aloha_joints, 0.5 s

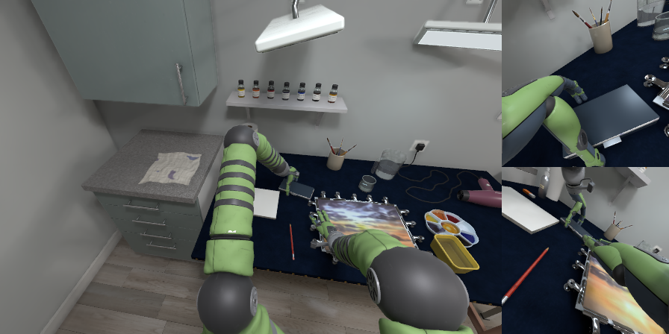R joints -62 74 -21 93 -15 -17 21, 519 328 49, 12 14 -98, 64 75 18, 31, tips 63 122 85, 27 162 112, 4 174 119. L joints 49 47 10 84 23 0 -43, 645 661 23, 12 -13 -98, -86 -51 -4, 107, tips 15 20 143, 23 -102 144, 6 -102 144. Torso joints 508. Camera 18 76 852, 41 65 -64, 85 -53 0
[0.860, 0.827, 0.169, 1.465, 0.408, -0.007, -0.743, 0.91, 0.015, 0.020, 0.143, 0.023, -0.102, 0.144, 0.006, -0.102, 0.144, -1.075, 1.288, -0.371, 1.621, -0.255, -0.301, 0.370, 0.27, 0.063, 0.122, 0.085, 0.027, 0.162, 0.112, 0.004, 0.174, 0.119, 0.508]

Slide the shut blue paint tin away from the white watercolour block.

[0.860, 0.827, 0.169, 1.465, 0.408, -0.007, -0.742, 0.73, 0.015, 0.008, 0.143, 0.023, -0.093, 0.144, 0.006, -0.093, 0.144, -1.075, 1.288, -0.371, 1.621, -0.255, -0.301, 0.370, 0.26, 0.063, 0.122, 0.085, 0.027, 0.163, 0.112, 0.004, 0.174, 0.119, 0.508]
